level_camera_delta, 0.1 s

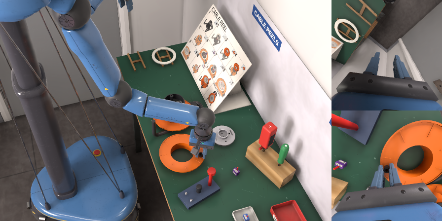R 142 1442 985, 0 100 0, -98 0 21, 17. L -187 1281 1722, 9 99 11, -77 0 64, 40. Base. Camera 1496, 0 77 64, 100 0 0

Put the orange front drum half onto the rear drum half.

R500495501500501500483 L500500500 B500500500
